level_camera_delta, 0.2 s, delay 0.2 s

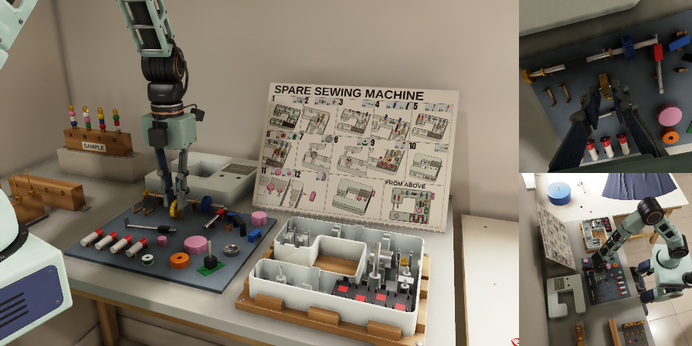R -188 389 842, -1 100 -1, 93 1 -38, 20. Base. Camera 449, -1 37 93, 100 2 0

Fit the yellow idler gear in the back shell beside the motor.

R500500500500499500481
